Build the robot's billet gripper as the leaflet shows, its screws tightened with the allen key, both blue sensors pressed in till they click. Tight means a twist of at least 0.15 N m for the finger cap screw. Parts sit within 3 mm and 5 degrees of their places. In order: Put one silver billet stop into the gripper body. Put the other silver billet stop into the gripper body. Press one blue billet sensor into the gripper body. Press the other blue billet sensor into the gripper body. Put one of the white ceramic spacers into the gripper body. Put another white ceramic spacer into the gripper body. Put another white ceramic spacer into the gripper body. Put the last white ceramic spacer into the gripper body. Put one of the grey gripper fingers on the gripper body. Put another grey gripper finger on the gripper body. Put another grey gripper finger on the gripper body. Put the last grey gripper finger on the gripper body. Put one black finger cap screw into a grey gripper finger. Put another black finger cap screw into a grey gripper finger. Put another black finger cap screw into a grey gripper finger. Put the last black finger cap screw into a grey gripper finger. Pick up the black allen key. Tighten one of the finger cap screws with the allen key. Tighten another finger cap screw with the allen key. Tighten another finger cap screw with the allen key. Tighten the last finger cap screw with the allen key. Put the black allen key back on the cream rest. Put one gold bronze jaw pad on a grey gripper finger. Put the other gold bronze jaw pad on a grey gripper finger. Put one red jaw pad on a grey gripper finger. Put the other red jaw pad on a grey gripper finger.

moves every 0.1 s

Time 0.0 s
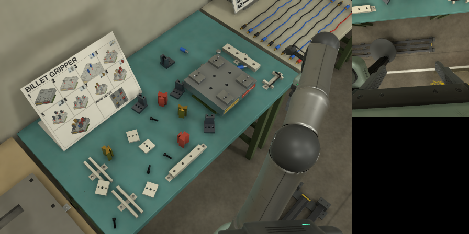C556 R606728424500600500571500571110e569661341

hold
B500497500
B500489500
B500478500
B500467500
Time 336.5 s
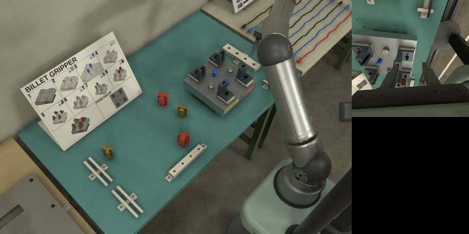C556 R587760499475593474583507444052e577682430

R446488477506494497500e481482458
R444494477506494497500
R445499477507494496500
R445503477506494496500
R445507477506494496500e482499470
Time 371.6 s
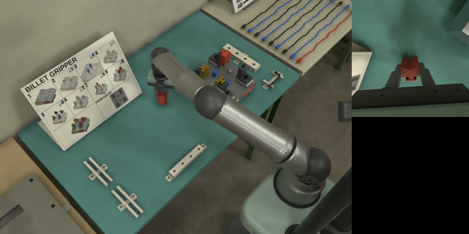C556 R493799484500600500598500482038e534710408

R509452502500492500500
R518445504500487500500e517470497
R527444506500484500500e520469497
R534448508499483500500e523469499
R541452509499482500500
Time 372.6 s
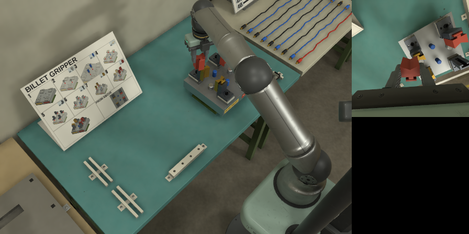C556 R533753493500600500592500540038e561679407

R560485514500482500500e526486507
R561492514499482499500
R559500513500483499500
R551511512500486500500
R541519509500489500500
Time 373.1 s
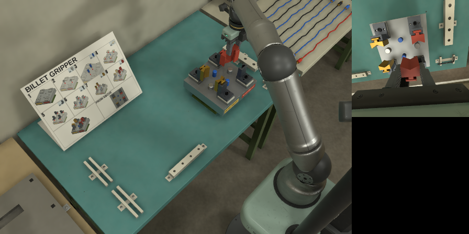C556 R565751500500600500574500567038e574673412

R523520505500494500500
R510515502500498500500
R502508500
R501503500
hold
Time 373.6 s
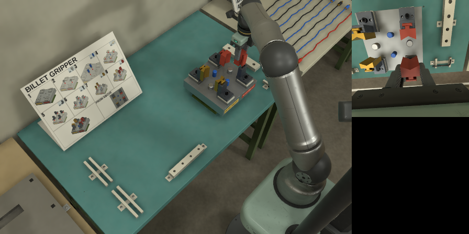C556 R572759502500600500570500571038e575674415

hold
hold
R499501500500500499500
R499504500
R499506500
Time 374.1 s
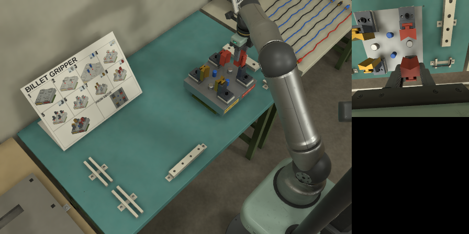C556 R571761502501600500570500571038e575674416

R500505499
hold
R500500500
hold
hold
R500505500
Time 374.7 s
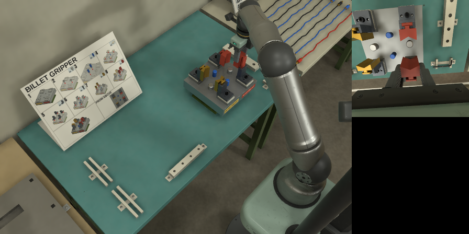C556 R572762502501600500570500571038e575674416

R500512500
R500517500
R500518500
R500516500e492506504
R500512499e493505503
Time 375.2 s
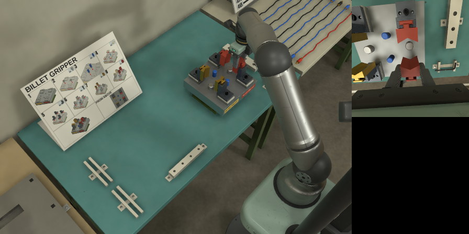C556 R572771502500600500570500571038e572677419

R499506499e497502502
Re500501501
hold
hold
R500501500500500500510
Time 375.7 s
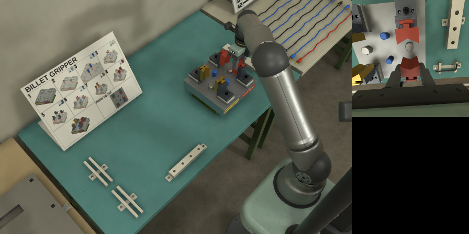C556 R572773502501600500570500571038e571678419

hold
hold
hold
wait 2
R500491500500500500512
R500479500
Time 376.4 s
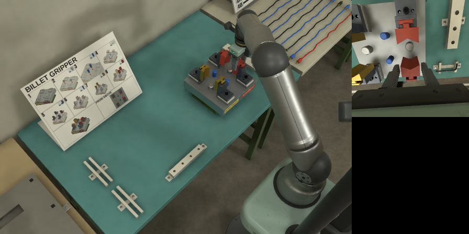C556 R572772502501600500570500571052e572677419

R500466500
R501457500
R504454502
R507457504
R510469505
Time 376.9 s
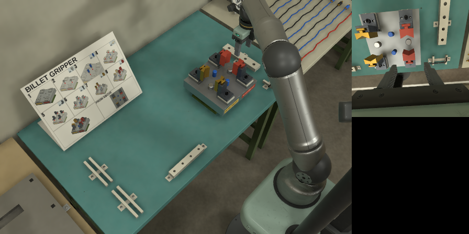C556 R573750503501600500570500571060e577672414

R511483505500500501500
R507493504
hold
hold
hold
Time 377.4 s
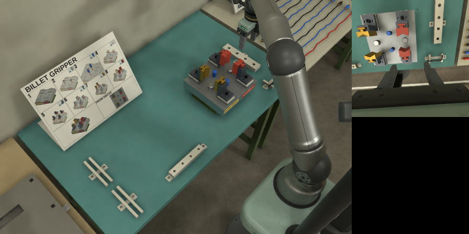C556 R576745504500600500570500571060e579672415

hold
hold
hold
hold
hold
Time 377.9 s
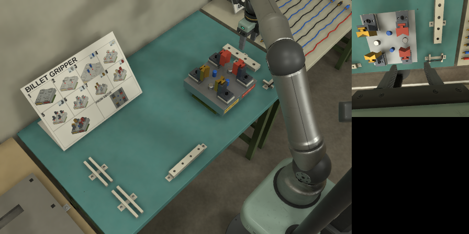C556 R576745504500600500570500571060e579672415

done
